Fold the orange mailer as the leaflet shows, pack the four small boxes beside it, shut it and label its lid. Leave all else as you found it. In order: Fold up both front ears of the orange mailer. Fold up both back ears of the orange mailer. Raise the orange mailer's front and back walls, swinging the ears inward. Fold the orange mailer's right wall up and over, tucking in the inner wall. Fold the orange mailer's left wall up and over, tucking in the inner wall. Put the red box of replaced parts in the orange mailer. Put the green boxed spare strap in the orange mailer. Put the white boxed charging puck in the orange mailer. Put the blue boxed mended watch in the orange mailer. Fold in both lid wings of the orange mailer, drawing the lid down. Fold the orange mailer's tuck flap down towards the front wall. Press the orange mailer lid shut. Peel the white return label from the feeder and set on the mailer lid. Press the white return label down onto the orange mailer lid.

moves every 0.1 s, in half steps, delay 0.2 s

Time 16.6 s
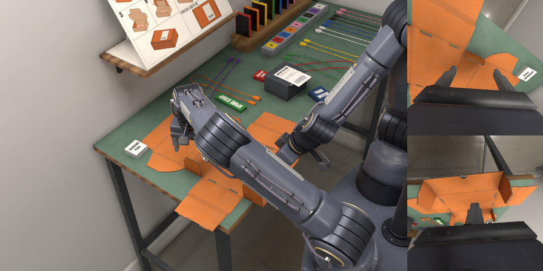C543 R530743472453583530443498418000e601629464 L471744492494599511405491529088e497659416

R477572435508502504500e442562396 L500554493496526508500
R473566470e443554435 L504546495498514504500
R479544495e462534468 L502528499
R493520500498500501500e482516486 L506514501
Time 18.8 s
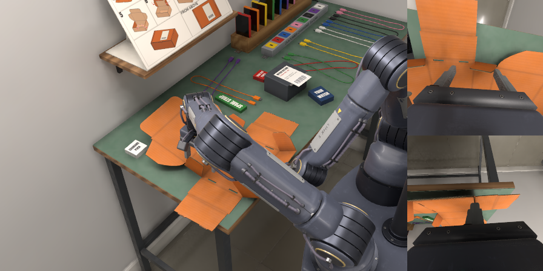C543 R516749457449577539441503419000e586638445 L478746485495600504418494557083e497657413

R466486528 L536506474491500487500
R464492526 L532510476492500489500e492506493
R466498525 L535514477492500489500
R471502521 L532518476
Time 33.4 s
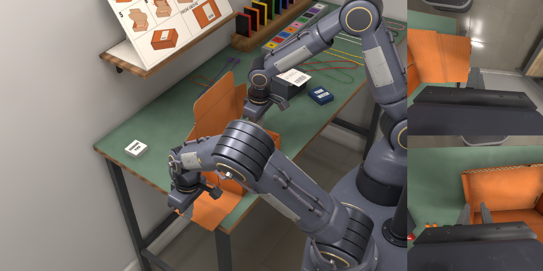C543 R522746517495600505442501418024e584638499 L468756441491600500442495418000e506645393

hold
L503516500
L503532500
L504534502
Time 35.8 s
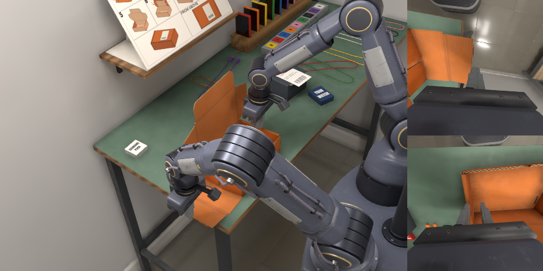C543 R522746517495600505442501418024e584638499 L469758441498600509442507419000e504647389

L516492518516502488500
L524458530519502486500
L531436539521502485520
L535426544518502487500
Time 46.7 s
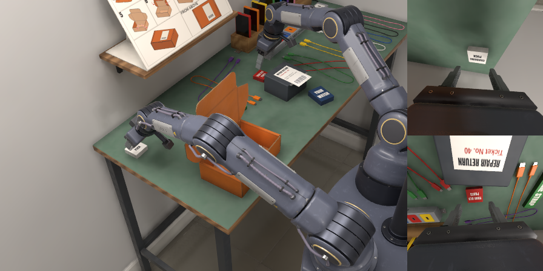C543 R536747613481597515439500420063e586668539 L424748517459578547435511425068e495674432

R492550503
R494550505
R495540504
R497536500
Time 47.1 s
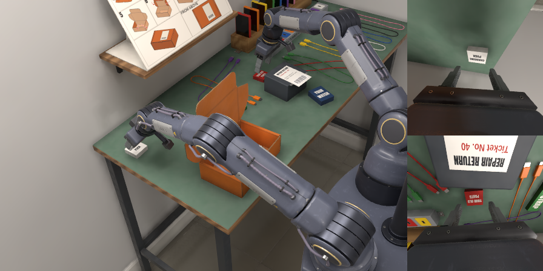C543 R535753613481597515440500420063e584672540 L424748517459578547435511425068e495674432

R499526498500500500497
R500514497
R500504500
R502502499503502500497
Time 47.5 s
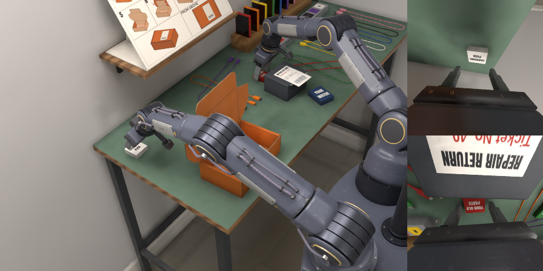C543 R534761614481597514440500420063e583676542 L424748517459578547435511425068e495674432

hold
R502498496500500500497
R500498497
R500500497500500500497
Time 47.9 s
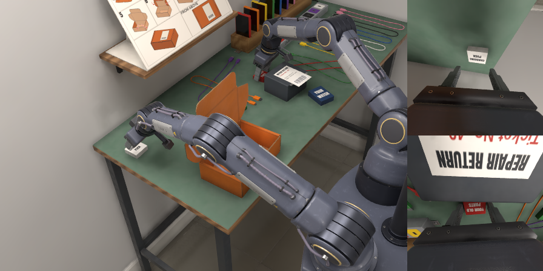C543 R534762614481597516439501421057e583676542 L424748517459578547435511425068e495674432

hold
R500498497500500500497
hold
R500498497500500500497
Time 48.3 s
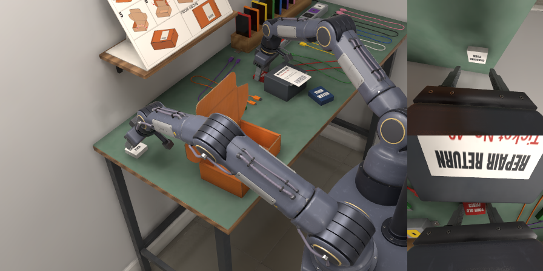C543 R534762614481597515439500421049e583677542 L424748517459578547435511425068e495674432

R502478496
R502446496
R500410497
R500390497
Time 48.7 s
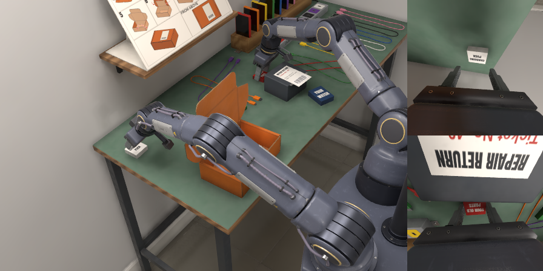C543 R534761614481597515439500421049e583676542 L424748517459578547435511425068e495674432

R502386479500494500500
R506404446500484500500e518432460
R508434413500474500500e528416447
R512466390500466500500
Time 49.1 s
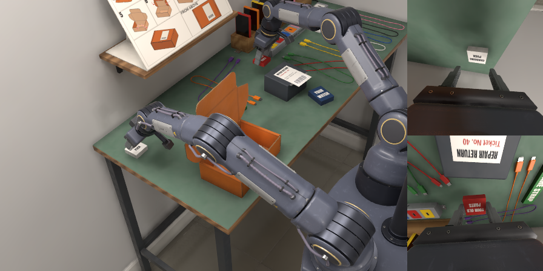C543 R534739612480597514441500419049e586663536 L424748517459578547435511425068e495674432

R513488375500460500500
R511496373499460498500
R511496373499460498500
R511496373499460498500
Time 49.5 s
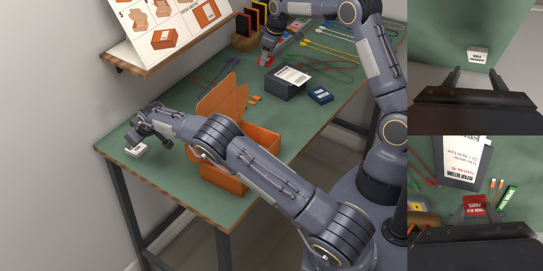C543 R536733589477597510463501407049e596647524 L424748517459578547435511425068e495674432

R513494372500460500500
R514494373500462500500
R513494372497462500500
R511496373499460498500
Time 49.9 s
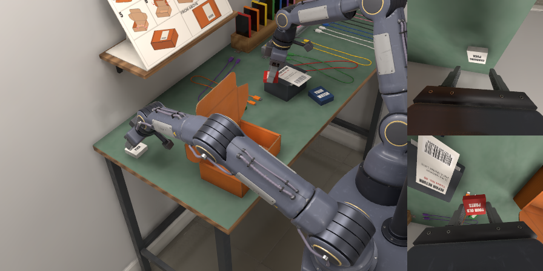C543 R538732563476597503491501400049e607638514 L424748517459578547435511425068e495674432

R500496374499460498500
R482498377500460500500
R460498383499458498500
R442498389499458498500
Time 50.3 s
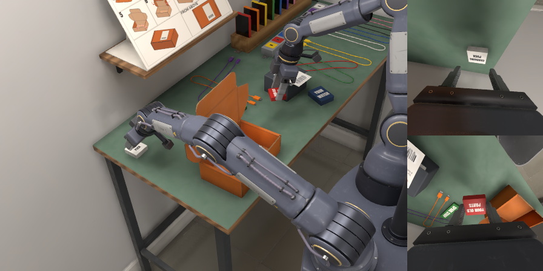C543 R540731541476597497515501401049e613634509 L424748517459578547435511425068e495674432

R433498391497460500500
R432500396498462501500
R431500395498460501500
R433498398500462500500
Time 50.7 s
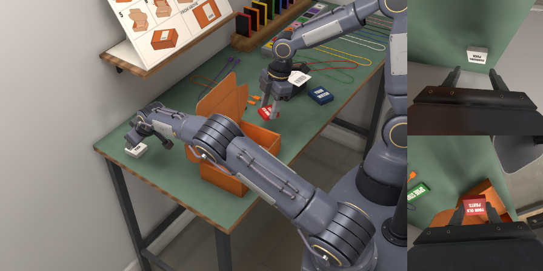C543 R529731518479597490543500410049e608634507 L424748517459578547435511425068e495674432

R432498393500460500500
R431498395500460500500
R439518406498464501500
R450550425498472501500e421530483
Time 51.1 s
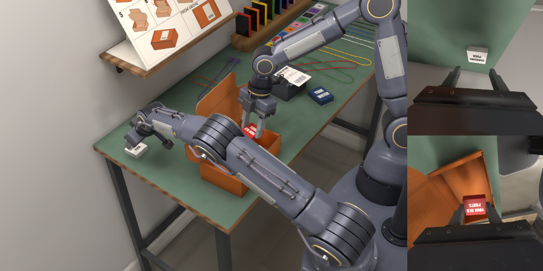C543 R515731496483597484567500426049e594637506 L424748517459578547435511425068e495674432

R468582449498482501500
R485600476501490502500
R499598496
R504576502
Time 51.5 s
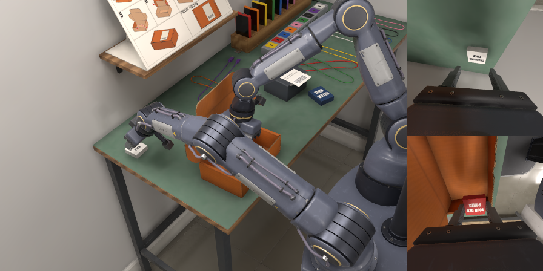C543 R504740480486597481581499441049e578643503 L424748516459578547435511425068e495674432

R503554500
R503542500
R503532500500502500509
R503516500
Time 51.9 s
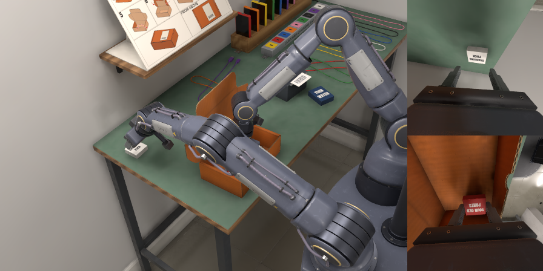C543 R503757479486597481582500443049e570649504 L424748516459578547435511425068e495674432

hold
hold
hold
hold
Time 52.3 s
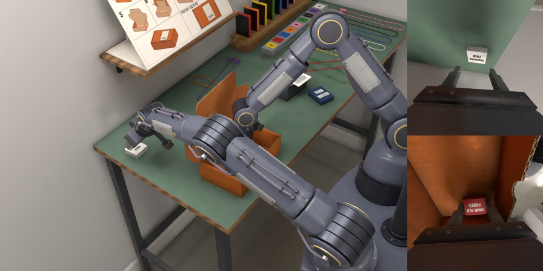C543 R504762479486597481582500442058e567651504 L424748516459578547435511425068e495674432

hold
R502500499
R502494499500500500497
R502466499
R502432499
R502398499
R505384504500502500497
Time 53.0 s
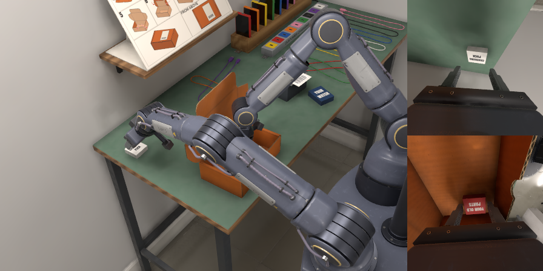C543 R503757479486597481582500442058e571648503 L424748516459578547435511425068e495674432

R516392525500510500500
R532410551500522500497
R549448581500534500500
R561478601500542500500
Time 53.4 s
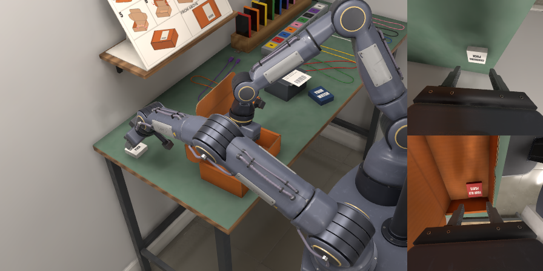C543 R505736483485597482579500438048e584640503 L424748516459578547435511425068e495674432

R568498611500546500500
R566500608500546500500
R566500608500546500500
R568500611500546500500
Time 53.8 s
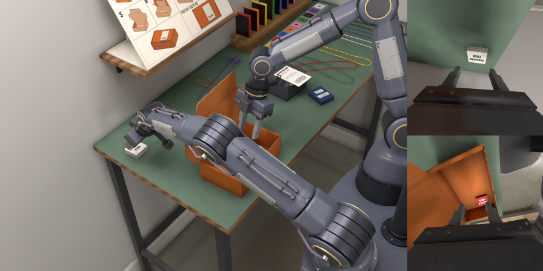C543 R516731501481597486560500420049e596636506 L424748517459578547435511425068e495674432

R570498613500548500500
R567498609500546500500
R566498608502546499500
R562500608502546499500
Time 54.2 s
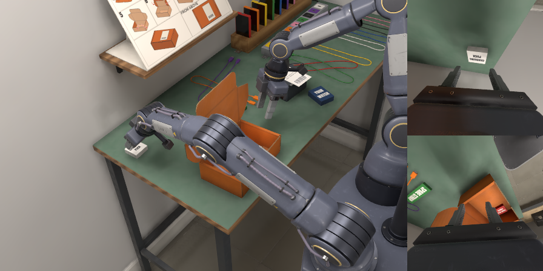C543 R531731527476597494526500403049e610634508 L424748517459578547435511425068e495674432

R543506610500552500500
R512514605500556500500
R460526588502554499500
R417536566502550499500e392534529
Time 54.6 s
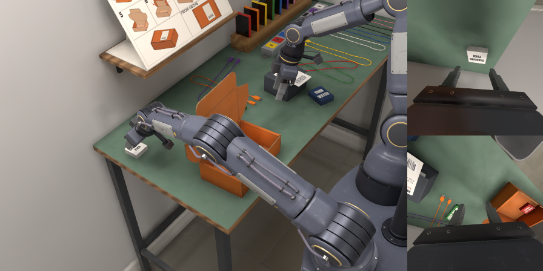C543 R542732550476597502490500400049e611636511 L424748516459578547435511425068e495674432

R392540552503546500500e376544523
R388540547501546502500
R393538546501544502500
R396536544501544502500
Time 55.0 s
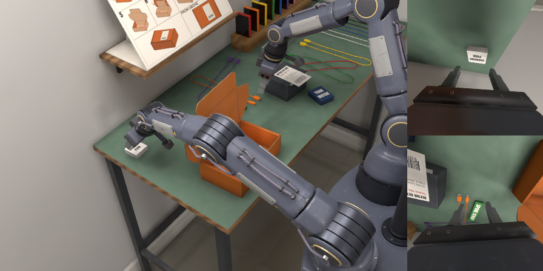C543 R528739563478597510460500408049e594641515 L424748517459578547435511425068e495674432

R416528534501534502500
R436522521501526502500
R468512511
R488502501501504502500
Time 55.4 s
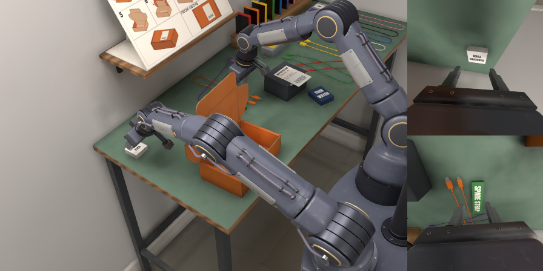C543 R508746572482597516435500424049e573654518 L424748517459578547435511425068e495674432

R499498498
R500498497500500500500
hold
hold
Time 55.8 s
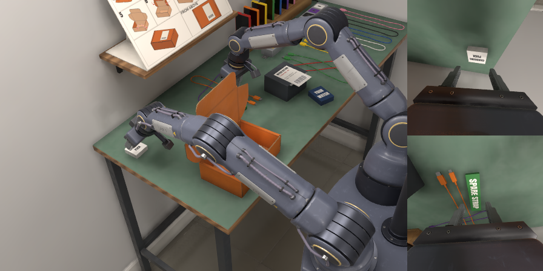C543 R504748574483597517430500429049e569658518 L424748516459578547435511425068e495674432

hold
hold
R503498500
hold
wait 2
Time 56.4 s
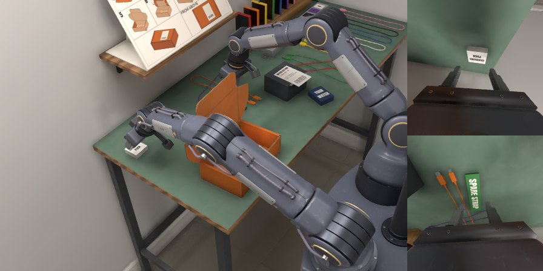C543 R504748574483597517430500428049e569658518 L424748517459578547435511425068e495674432

R498520501
R496542505
R495552506
R495544504
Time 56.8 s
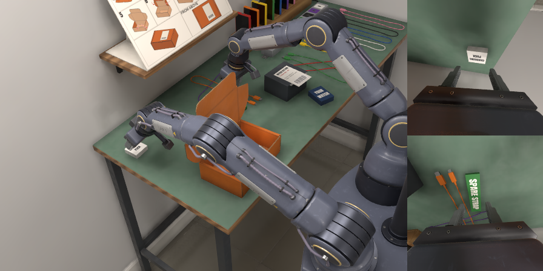C543 R503752575483597517430500428049e568661519 L424748516459578547435511425068e495674432

R498536501
R500530500500500500497
R500520500
R500510500
